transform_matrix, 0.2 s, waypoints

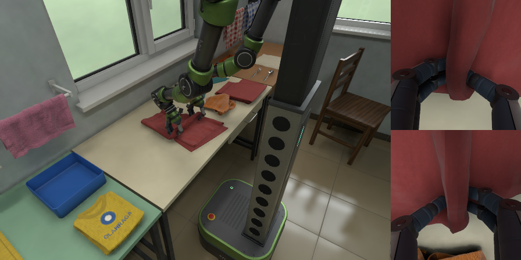R 407 -96 172, 5 0 -100, 100 0 5, 21, tips 0 -20 145, 12 19 147, -12 19 147. L 419 94 166, 1 0 -100, -100 0 -1, 5, tips 0 10 142, 12 -12 144, -12 -12 144. Base. Camera -260 833 979, 46 -63 -62, -82 -57 -3
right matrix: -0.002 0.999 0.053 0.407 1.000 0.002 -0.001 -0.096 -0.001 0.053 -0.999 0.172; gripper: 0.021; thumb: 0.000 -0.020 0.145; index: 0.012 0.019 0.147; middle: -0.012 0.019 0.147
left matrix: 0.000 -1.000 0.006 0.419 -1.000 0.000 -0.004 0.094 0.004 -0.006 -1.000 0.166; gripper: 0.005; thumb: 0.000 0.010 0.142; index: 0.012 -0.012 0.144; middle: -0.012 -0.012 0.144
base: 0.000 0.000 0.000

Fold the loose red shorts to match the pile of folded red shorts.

right matrix: -0.002 0.999 0.052 0.404 1.000 0.002 -0.001 -0.097 -0.001 0.052 -0.999 0.173; gripper: 0.030; thumb: 0.000 -0.025 0.146; index: 0.012 0.023 0.147; middle: -0.012 0.024 0.147
left matrix: 0.000 -1.000 0.001 0.417 -1.000 0.000 -0.004 0.095 0.004 -0.001 -1.000 0.164; gripper: 0.000; thumb: 0.000 -0.008 0.133; index: 0.012 0.003 0.138; middle: -0.012 0.003 0.138
base: 0.000 0.000 0.001
